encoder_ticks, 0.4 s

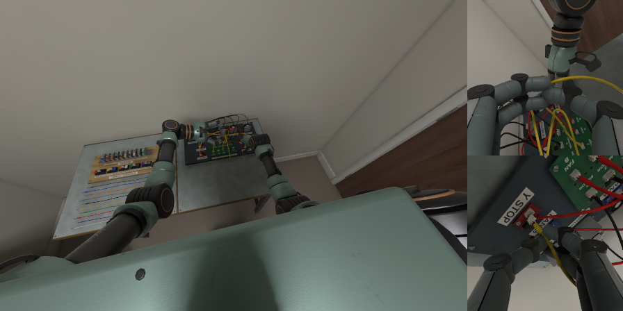R joints 12 -3 75 -1 -50 -47, 620 -204 70, 60 4 -80, 54 72 44, 0, tips 0 -4 146, 12 5 148, -12 4 147. L joints 34 -10 49 64 -82 -44, 585 -77 232, 0 -95 -31, -77 20 -61, 0, tips 0 6 130, 12 -3 130, -12 -3 131. Torso joints 889. Base. Camera 121 -16 812, 50 -11 -86, -22 -98 0
2180,2012,2900,2041,1482,1512,0,0,-4,146,12,5,148,-12,4,147,2437,1938,2607,2780,1116,1547,0,0,6,130,12,-3,130,-12,-3,131,889,0,0,2048

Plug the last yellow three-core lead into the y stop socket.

2132,1982,2919,1931,1594,1669,0,0,2,143,12,-1,145,-12,-1,145,2438,1939,2605,2780,1117,1546,0,0,-9,118,12,9,122,-12,8,123,889,0,0,2048
